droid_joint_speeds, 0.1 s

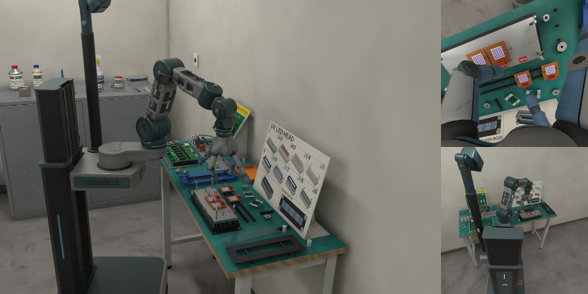R joints -8 46 13 104 0 62 -83, 514 -206 133, 1 -1 -100, 71 70 0, 60, tips 0 -39 158, 124 0 138, 0 41 158, -124 0 138. Torso joints 536. Base. Camera 448 -1642 792, 4 93 -36, 100 -3 3

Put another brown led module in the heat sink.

[-0.19, 0.03, -0.08, 0.11, 0.08, -0.05, 0.51, 0.70, 0.000, 0.052, -0.022, -0.022, 0.000, 0.019, 0.000, -0.080, -0.029, 0.044, 0.000, 0.033, 0.000, 0.000, 0.000, 0.00]
